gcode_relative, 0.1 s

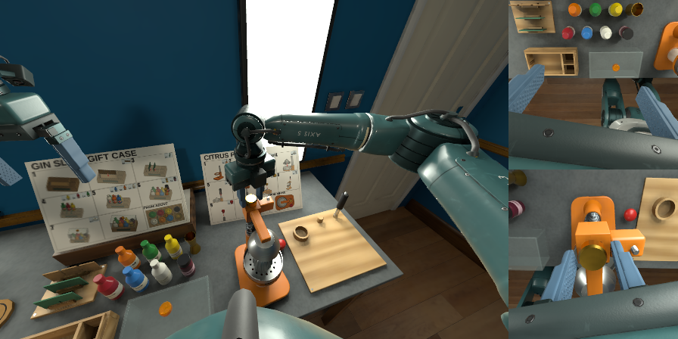R 431 -14 281, 1 0 -100, 47 -88 1, 42. L 349 320 443, 1 0 -100, 0 -100 0, 110. Base. Camera 116 -5 617, 80 -4 -60, -6 -100 0

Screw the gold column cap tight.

G4 P0
